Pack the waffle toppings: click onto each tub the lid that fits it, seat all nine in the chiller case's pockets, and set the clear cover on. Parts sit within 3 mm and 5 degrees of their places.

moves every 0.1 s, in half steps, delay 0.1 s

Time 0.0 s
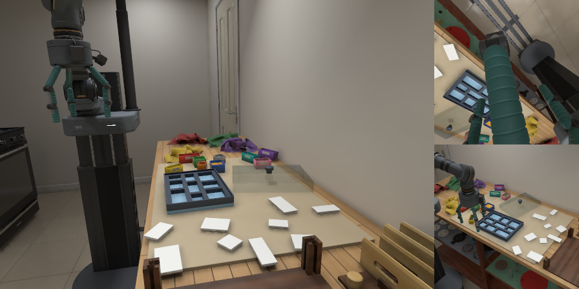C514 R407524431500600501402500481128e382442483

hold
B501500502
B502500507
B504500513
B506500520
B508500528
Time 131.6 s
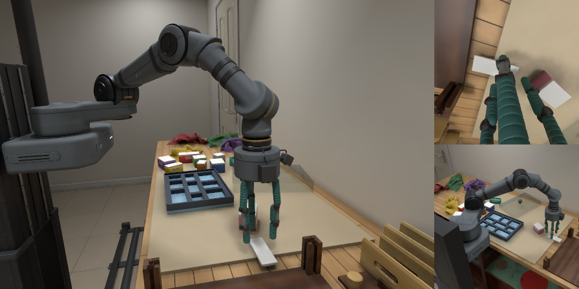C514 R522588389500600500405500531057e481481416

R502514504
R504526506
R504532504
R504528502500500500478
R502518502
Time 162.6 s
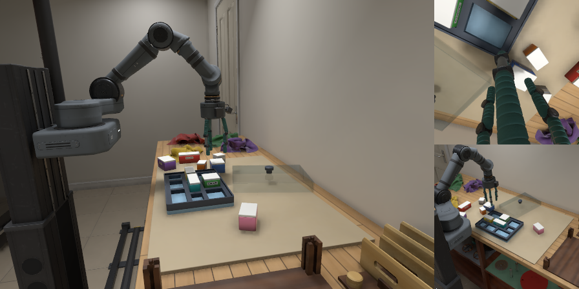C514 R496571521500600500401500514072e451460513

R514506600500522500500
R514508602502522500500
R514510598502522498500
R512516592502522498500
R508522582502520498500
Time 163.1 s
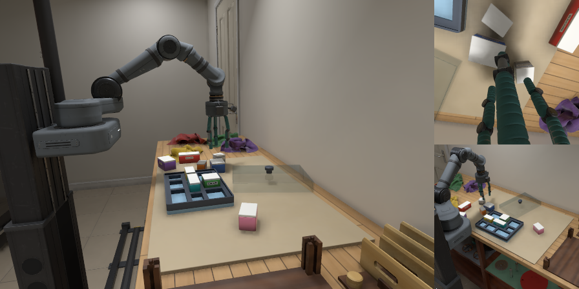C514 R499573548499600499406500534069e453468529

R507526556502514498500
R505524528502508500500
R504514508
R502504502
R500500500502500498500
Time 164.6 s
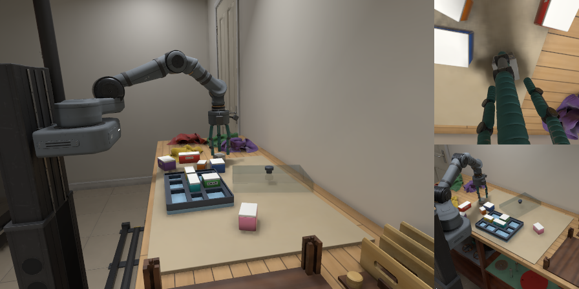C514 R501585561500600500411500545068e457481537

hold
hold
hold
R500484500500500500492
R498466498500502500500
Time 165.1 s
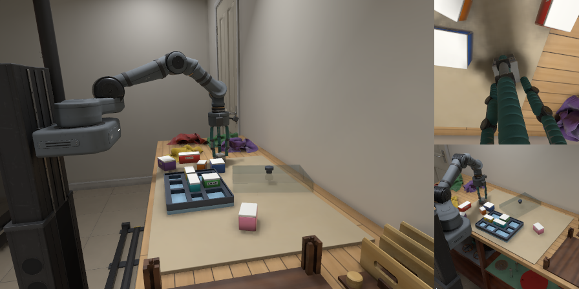C514 R501586561500600500411500545054e457481537

R492446488500506500500
R484430478500508500500
R471428457500510502500
R459436441498512502500
R451452427498512502500
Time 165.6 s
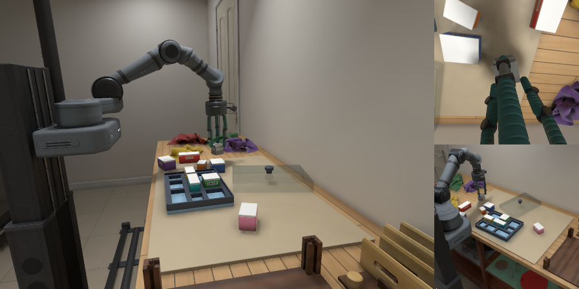C514 R497570555501600501414500551054e448465530

R446468421498510502500
R444480417498512502500
R442488417498512502500e451466459
R442494417498512502500
R442500415498512502500
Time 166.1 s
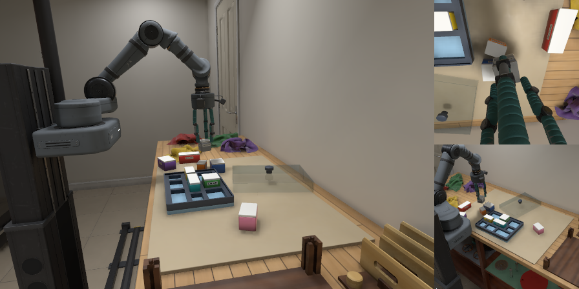C514 R484563535501600501419500559054e437454520

R442502415498510502500
R444504415498510502500
R442506415498512502500
R442510417498512502500
R448516423498510502500
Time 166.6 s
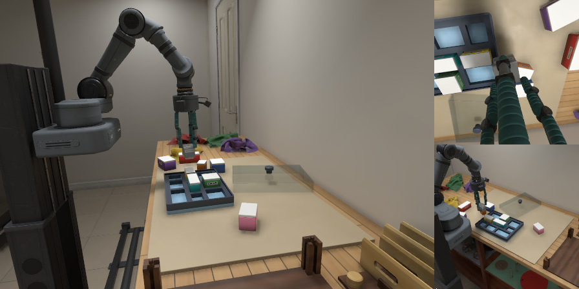C514 R466563510501600501427500568054e424446506

R455522433498510502500
R471524455498508502500
R482522476
R492514490498502502500
R498506496
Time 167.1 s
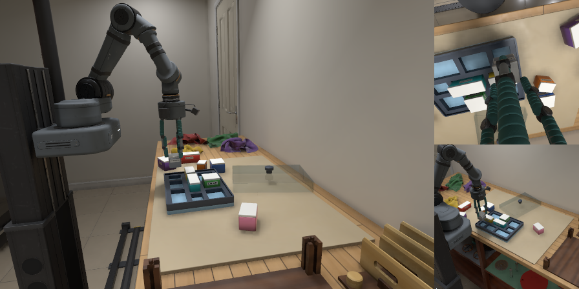C514 R458569497500600500432500573054e424446501

hold
hold
R500518500
R500536500
R500542500500498498500
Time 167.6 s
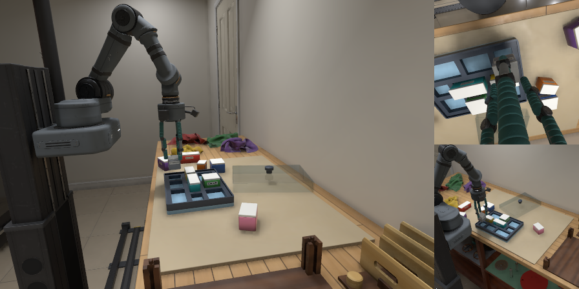C514 R458571497500600500432500573054e426447501

R500540500
R500534500
R500528500e510520498
R500524500
R500520500
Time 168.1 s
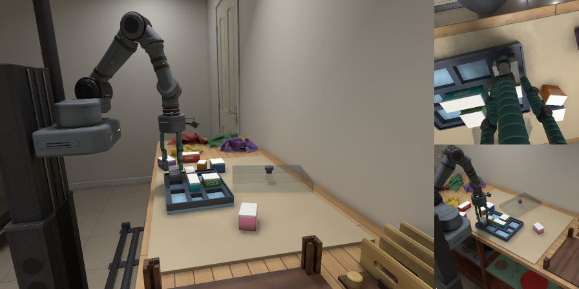C514 R457582497500600500431500573054e432455500

R502512500
hold
hold
R500504500500500500510
R500500500500500500508
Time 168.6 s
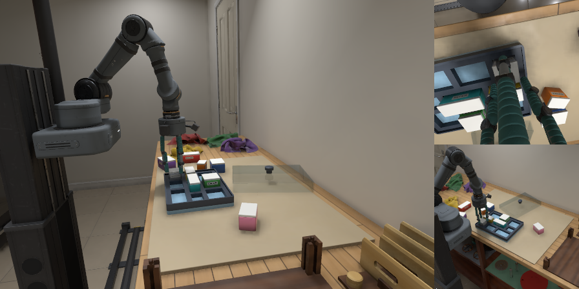C514 R457583497500600500431500573054e433455500

hold
hold
hold
hold
hold
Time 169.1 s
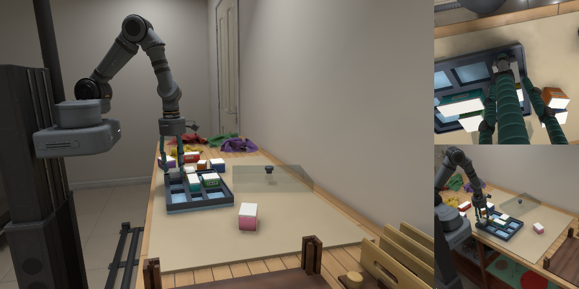C514 R457583497500600500431500573062e433455500

R500486502
R498470506500494500503
R489464526500484500500
R479466550500474500505
R473476569500468500500
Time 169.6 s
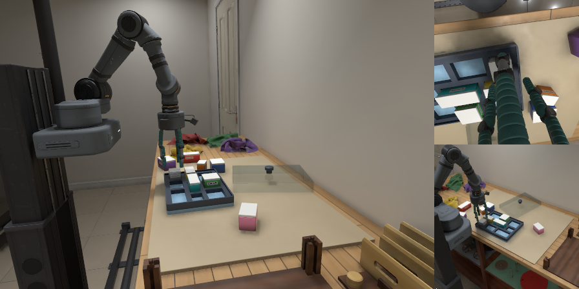C514 R456577501500600500426500567066e429451502

R470486579500466500503
R468492581500464502500
R468496581500464502503
R468498581502466500500
R468500581502466500503
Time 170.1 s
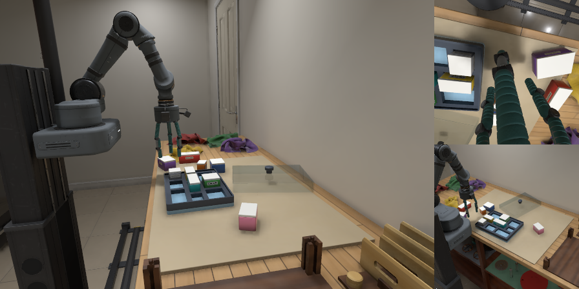C514 R447574524500600499407500536074e418449516

R468502581502464500500
R468506581502464500503e489506548
R468512579502466500500
R473516571500468500500
R479520552502476500500
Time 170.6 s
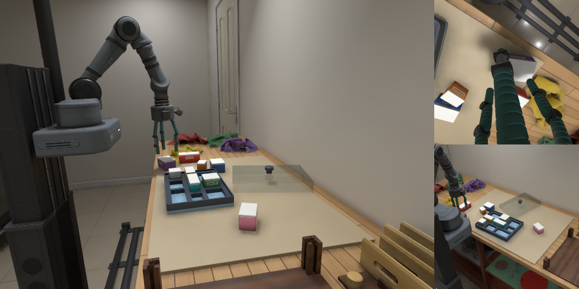C514 R438576546501600499400501504081e413451529

R487520530502484502500
R496512514
R502504506502498500500e510500506
R500502500e508496502
hold
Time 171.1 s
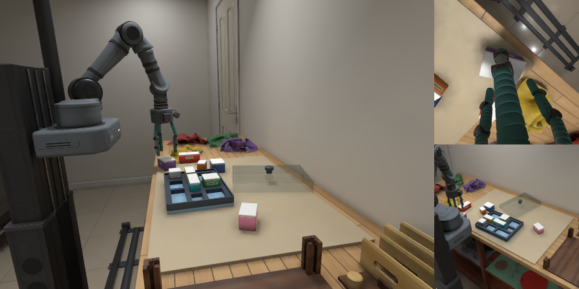C514 R437579550500600500400500496080e414453533

hold
hold
R500514500
R500526502500498500500
R500532502
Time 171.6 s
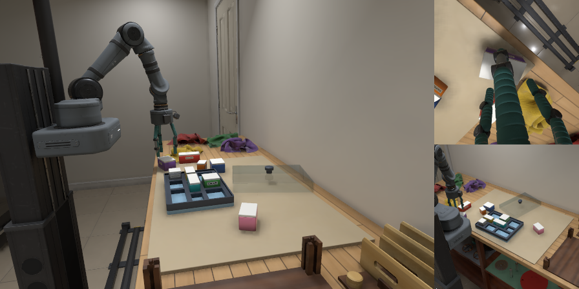C514 R436582550500600500400500495081e416454534

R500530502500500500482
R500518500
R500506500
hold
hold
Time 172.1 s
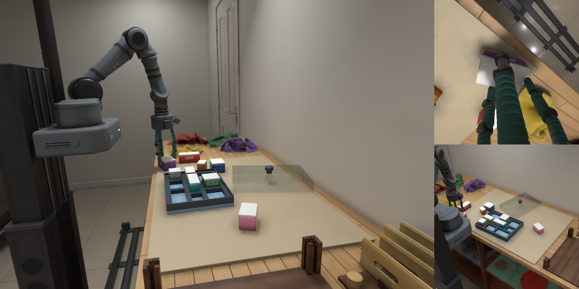C514 R436586550500600500400500496069e418457536

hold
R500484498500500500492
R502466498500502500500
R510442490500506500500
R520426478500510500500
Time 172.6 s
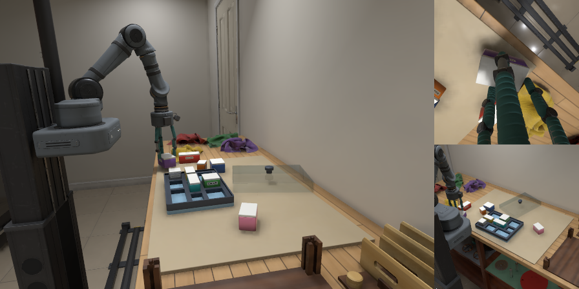C514 R437581550500600500400500497069e417455534

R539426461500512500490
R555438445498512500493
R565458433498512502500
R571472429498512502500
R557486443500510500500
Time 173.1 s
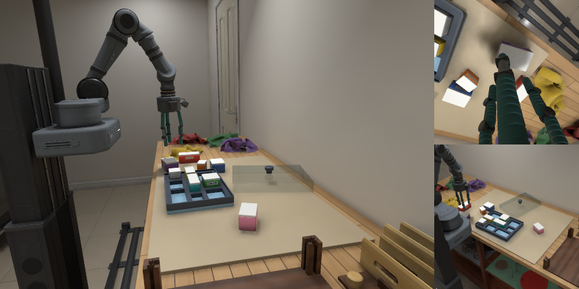C514 R452564535500600500400500509063e418444520

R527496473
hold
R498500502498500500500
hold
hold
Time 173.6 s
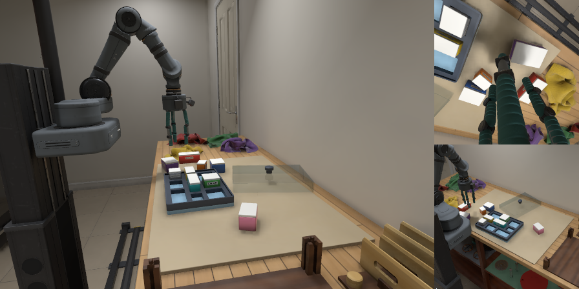C514 R455563531500600500401500511063e420444518

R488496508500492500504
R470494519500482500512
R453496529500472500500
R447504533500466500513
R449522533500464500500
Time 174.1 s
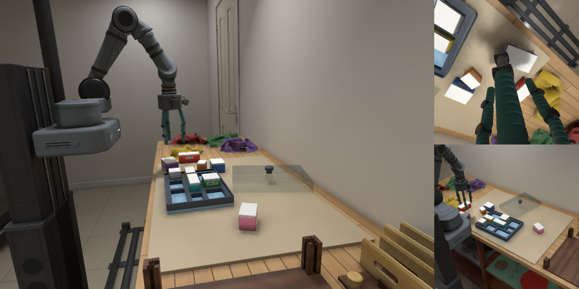C514 R448562536500600500400500495076e415443519

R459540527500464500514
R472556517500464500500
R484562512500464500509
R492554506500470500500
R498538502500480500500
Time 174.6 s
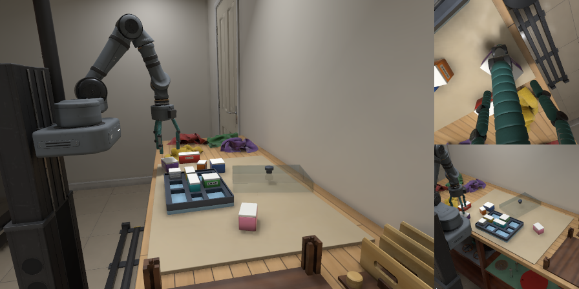C514 R440576541500600499408500462096e417448527

R500520500502490500500
R500508500502496500500
hold
hold
hold
R500512498
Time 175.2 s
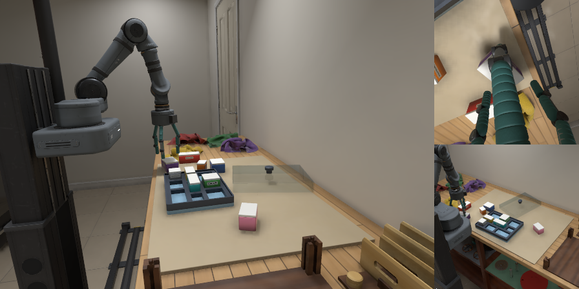C514 R440580541500600500411500455096e420451529

R500524498
R500530498
R500526500500500500480
R500516500
R500506500
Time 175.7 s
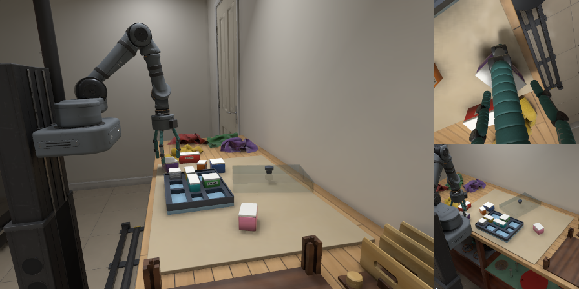C514 R439586541500600500411500455095e424456531

hold
R500500500
hold
hold
R500484500500500500493
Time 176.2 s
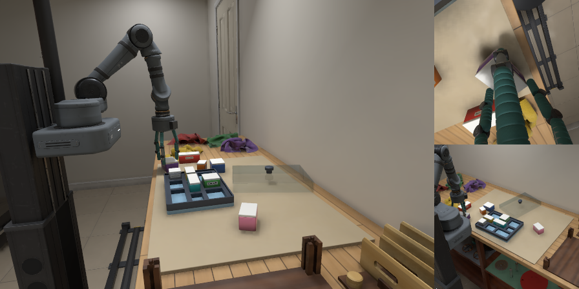C514 R440586541500600500411500455081e425456531

R502464498500502500504
R510438488500506500500
R522422476500508500500
R541424457498508500500
R559438441498510502500
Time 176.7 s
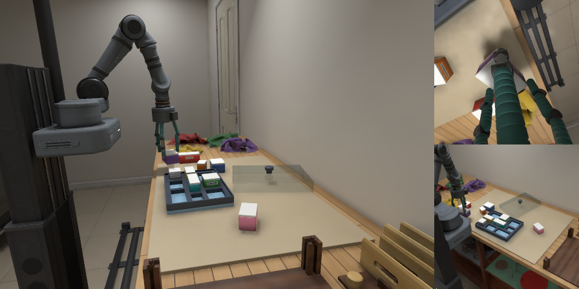C514 R442574539500600501409501458081e419447525

R571458431500510502500
R577476426500510500500
R578488424498510498500
R578496422498510500500
R578502422498510500500
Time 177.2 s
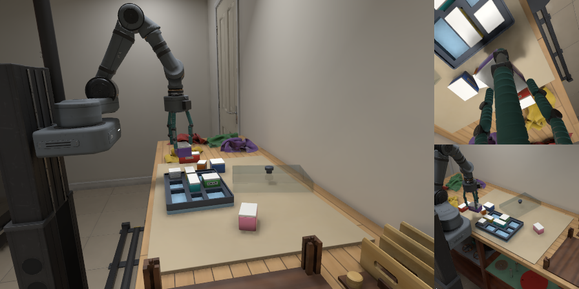C514 R463563518500600500405500467081e429443510

R578506424500510498500
R573510429500510498500e555522463
R565514435500510498500
R545520455498508498500
R526522477
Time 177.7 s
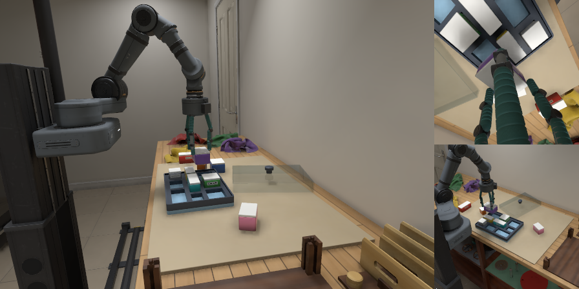C514 R482566499499600501403499477081e445448500

R512514492
R502504498
hold
hold
hold
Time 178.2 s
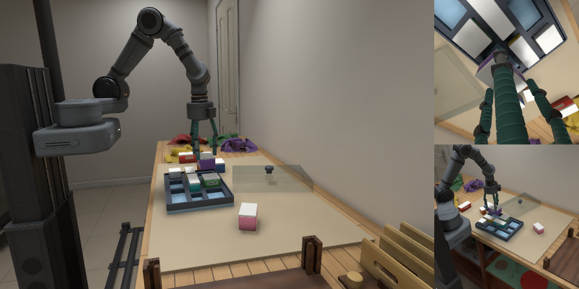C514 R484569497500600500403500477081e446450500

R500512502500502500500
R500526504
R500536502
R500542500
R500536500
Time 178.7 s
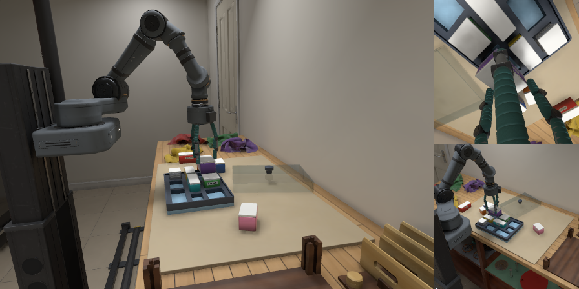C514 R484575498500600500402500478081e451454500

R500526500
R500518500
R500518500
R500518500
R500516500
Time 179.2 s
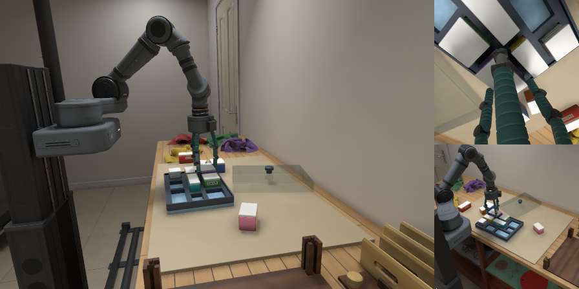C514 R484582498500600500402500478081e454458499

R500510500
hold
R500508500500500500500
hold
hold
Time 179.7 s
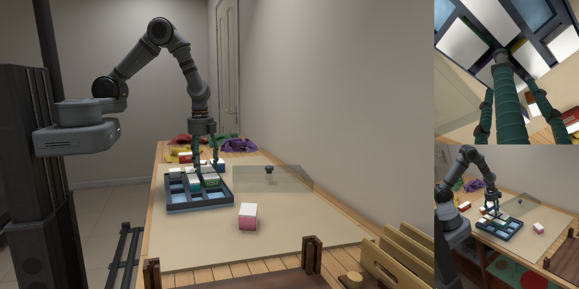C514 R484583497500600501402500478081e455458499

R500504500500500500510
R500500500500500500505
hold
hold
hold
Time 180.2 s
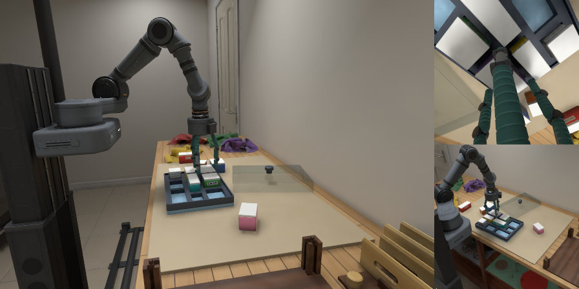C514 R484583498500600501402500478086e455458499

hold
hold
R500488502500498500500
R500474504500492500496
R498470512498480500500
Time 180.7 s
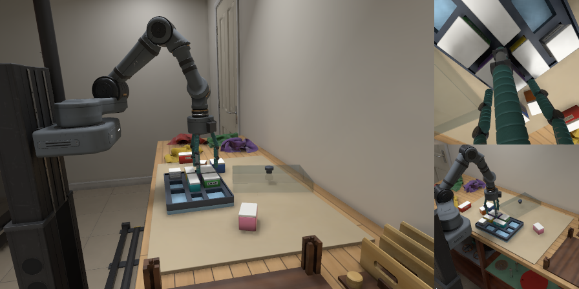C514 R484581498500600501403500477086e454457499

R498474520498470500493
R497480532500466500500
R497486536500464502497
R497492538500464502500
R497496538500464500497
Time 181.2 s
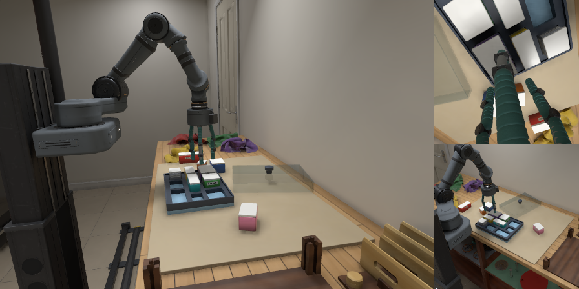C514 R484576505500600500414500449076e450453503

R495498538500464500500
R495498540500464500496
R495498540500466500500
R495500540500466500496
R497502540502464500500
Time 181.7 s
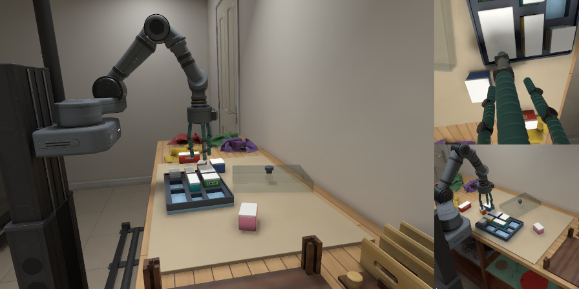C514 R482575517500600499438500421065e448453511

R497502538502464500497
R497502538500466500500
R495504538500466500496
R495506538500464500500
R495510536500466500500
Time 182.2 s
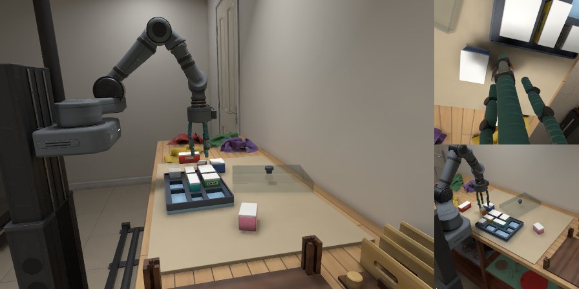C514 R481576527500600500468500405058e448454517

R497512528500472500500
R500514518502480500500
R500508508502488500500
hold
hold
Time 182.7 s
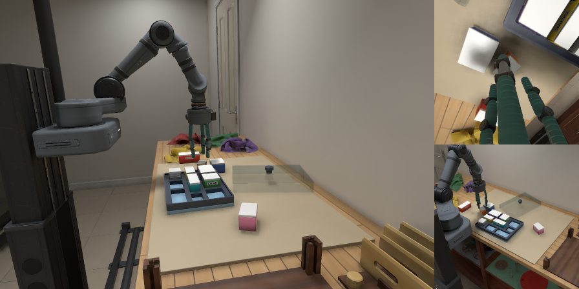C514 R481578531500600500485500401058e449456520

R500516500500500500500
R500530500
R502534500500498500500
R500528500500500500478
R500518500
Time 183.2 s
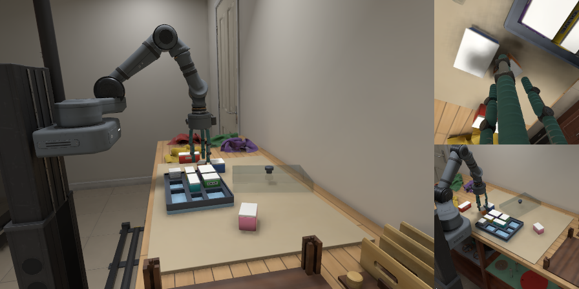C514 R481585531500600500485500401058e452460521

hold
hold
hold
hold
R500484500500498500500e484494498
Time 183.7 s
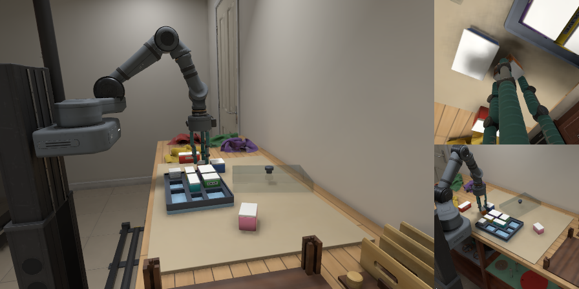C514 R481586531500600500485500401043e453461522

R500466498500496500492e476482494
R498442486500494500500
R499428468500492500500
R501428444500490500500
R502438422498490502500
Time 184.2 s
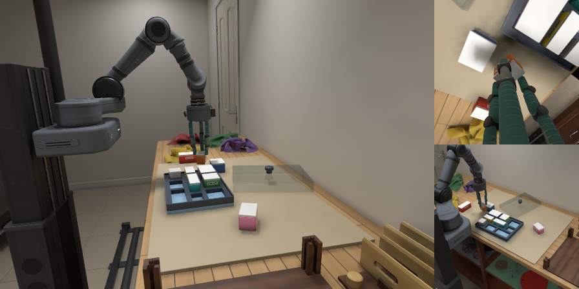C514 R481572527501600500490501400042e446453518

R500454408498488502500
R500470400498488502500
R502482396498490502500
R502488394498490502500
R500494394498488502500
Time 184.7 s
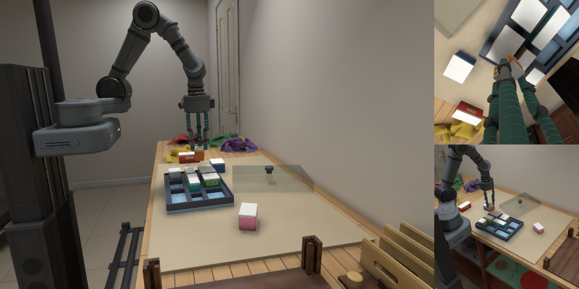C514 R481562498500600500502500400042e443444499

R500498396498488500500
R500502396498488500500
R502504396498488500500
R500506396498490502500
R500510398500490502500
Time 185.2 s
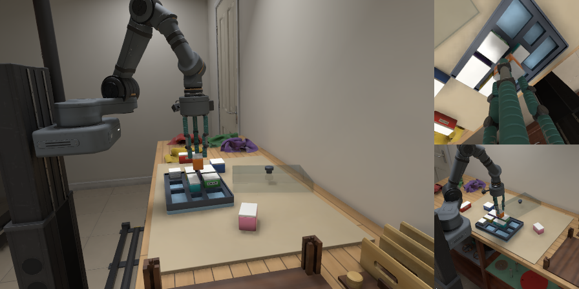C514 R481563470500600500513500401042e447443482

R502516404500488500500
R502520416498490500500
R501522442498494500500
R501522470498496500500
R500514488
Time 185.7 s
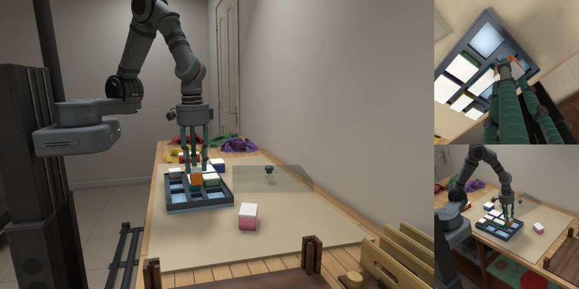C514 R482568451500600501520501402042e452445470

hold
R498500500
hold
hold
hold
R502518502500498498500e506514498
